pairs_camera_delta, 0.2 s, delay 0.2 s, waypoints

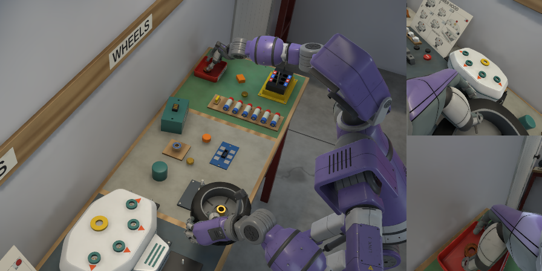R 24 -313 2093, -57 57 59, 3 -70 71, 34, tips 15 13 124, 15 79 125, 7 44 74, -10 40 65. L -12 227 1325, -24 -12 96, 88 -44 17, 23, tips 15 -29 123, 20 -65 125, 4 -69 125, -13 -69 121. Base. Camera 2149, 7 -71 -70

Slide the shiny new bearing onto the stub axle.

R: position x=-9 y=-22 z=-86 rotation rx=+0.1 ry=-0.4 rz=-0.3 grip=-2 thumb thumb_x=+0 thumb_y=+2 thumb_z=+0 index index_x=+0 index_y=+0 index_z=+0 middle middle_x=+0 middle_y=+0 middle_z=-1 ring ring_x=+0 ring_y=+0 ring_z=+1 | L: position x=+0 y=-1 z=-2 rotation rx=+0.3 ry=-0.2 rz=-0.5 grip=-15 thumb thumb_x=+13 thumb_y=-49 thumb_z=-30 index index_x=+0 index_y=+32 index_z=-16 middle middle_x=+1 middle_y=+19 middle_z=-8 ring ring_x=+1 ring_y=+9 ring_z=-3 | base forward=+0 left=+0 turn_left=+0.0
